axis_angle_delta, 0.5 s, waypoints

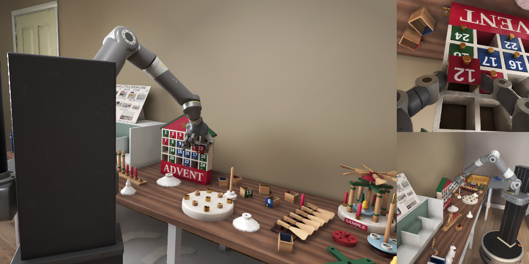R 488 -576 224, 41 -40 -82, 70 72 0, 37, tips 0 -32 176, 30 95 176, 0 29 178, -30 95 176. Base. Camera -724 -55 517, 91 -37 -16, -37 -93 5

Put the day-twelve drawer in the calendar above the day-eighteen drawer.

position: 0.0 0.0 0.0; gripper: 5.0; thumb: 0.0 -0.8 -0.1; index: 0.0 0.6 -0.3; middle: 0.0 0.7 0.0; ring: 0.0 0.6 -0.3
base: 0.0 0.0 0.0
